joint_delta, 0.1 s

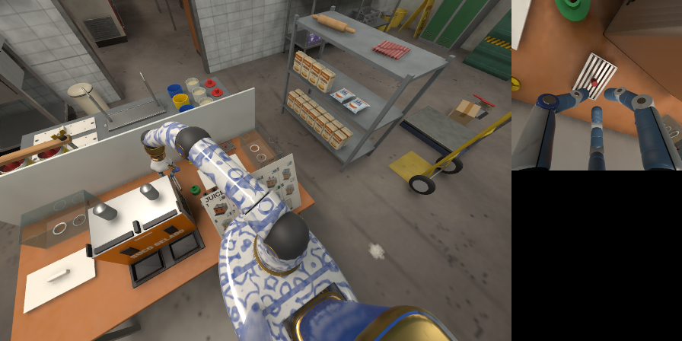R joints -16 72 14 53 -4 53 -74, 628 273 99, -2 17 -98, -11 98 17, 27, tips 0 -22 146, 18 11 146, -18 11 147. Torso joints 587. Base. Camera 1 117 878, 47 -27 -84, -49 -87 0

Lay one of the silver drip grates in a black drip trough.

R494530499478498490500499t500500500i500500500m500500500
